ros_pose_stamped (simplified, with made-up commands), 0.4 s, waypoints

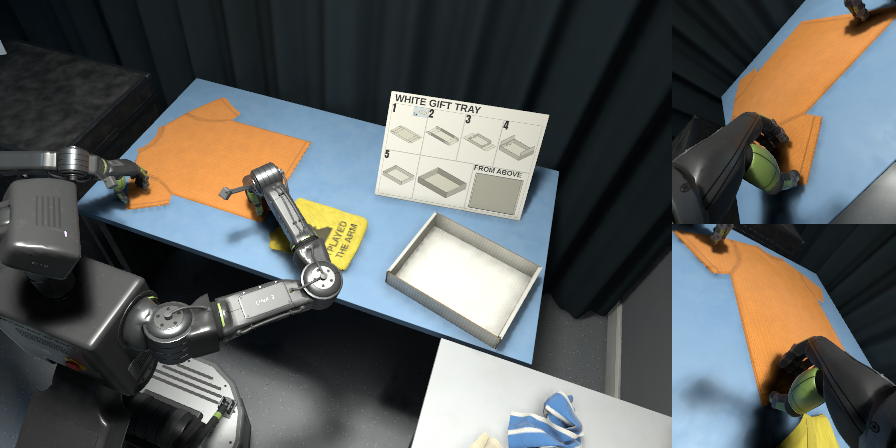R 517 -144 835, -1 -1 -100, 70 71 -1, 40, tips 15 20 124, 21 74 126, 4 74 126, -12 75 121, -27 77 109. L 430 195 838, 1 1 -100, -97 24 -1, 46, tips 15 -16 124, 21 -77 126, 4 -78 125, -12 -78 121, -28 -79 110. Base. Camera -270 -669 1892, 59 21 -78, 36 -93 1
right_pose: {position: {x: 0.5166, y: -0.1440, z: 0.8349}, orientation: {x: -0.379, y: -0.925, z: 0.005, w: 0.002}}
right_gripper: {position: 0.0396}
right_thumb: {thumb_x: 0.0149, thumb_y: 0.0198, thumb_z: 0.1244}
right_index: {index_x: 0.0209, index_y: 0.0744, index_z: 0.1256}
right_middle: {middle_x: 0.0043, middle_y: 0.0744, middle_z: 0.1257}
right_ring: {ring_x: -0.0122, ring_y: 0.0747, ring_z: 0.1213}
right_little: {little_x: -0.0270, little_y: 0.0772, little_z: 0.1088}
left_pose: {position: {x: 0.4301, y: 0.1952, z: 0.8383}, orientation: {x: -0.616, y: 0.788, z: 0.000, w: 0.006}}
left_gripper: {position: 0.0460}
left_thumb: {thumb_x: 0.0150, thumb_y: -0.0164, thumb_z: 0.1243}
left_index: {index_x: 0.0209, index_y: -0.0771, index_z: 0.1256}
left_middle: {middle_x: 0.0036, middle_y: -0.0775, middle_z: 0.1254}
left_ring: {ring_x: -0.0123, ring_y: -0.0776, ring_z: 0.1212}
left_little: {little_x: -0.0278, little_y: -0.0793, little_z: 0.1097}
base: {forward: 0.0000, left: 0.0000, turn_left: 0.000}

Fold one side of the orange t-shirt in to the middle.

right_pose: {position: {x: 0.5189, y: -0.1436, z: 0.8162}, orientation: {x: -0.379, y: -0.925, z: 0.004, w: 0.002}}
right_gripper: {position: 0.0398}
right_thumb: {thumb_x: 0.0150, thumb_y: 0.0195, thumb_z: 0.1244}
right_index: {index_x: 0.0208, index_y: 0.0744, index_z: 0.1256}
right_middle: {middle_x: 0.0043, middle_y: 0.0744, middle_z: 0.1256}
right_little: {little_x: -0.0271, little_y: 0.0774, little_z: 0.1088}
left_pose: {position: {x: 0.4318, y: 0.1942, z: 0.8195}, orientation: {x: -0.616, y: 0.788, z: 0.000, w: 0.006}}
left_gripper: {position: 0.0457}
left_thumb: {thumb_x: 0.0151, thumb_y: -0.0166, thumb_z: 0.1243}
left_index: {index_x: 0.0209, index_y: -0.0772, index_z: 0.1255}
left_middle: {middle_x: 0.0036, middle_y: -0.0776, middle_z: 0.1254}
left_ring: {ring_x: -0.0122, ring_y: -0.0778, ring_z: 0.1213}
left_little: {little_x: -0.0279, little_y: -0.0794, little_z: 0.1097}
base: {forward: 0.0000, left: 0.0001, turn_left: 0.000}
